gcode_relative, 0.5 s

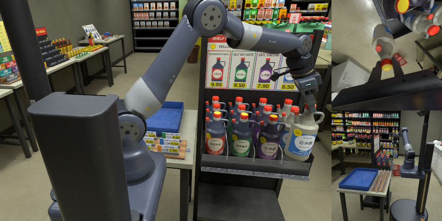R 286 -597 309, -5 -40 -92, 99 -13 1, 30. Base. Camera -480 -220 642, 89 16 -44, 16 -99 -2

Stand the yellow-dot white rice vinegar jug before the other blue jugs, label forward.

G91 G1 X67.9 Y-27.4 Z-8.9 A0.3 B0.1 C-2.7 S0.3
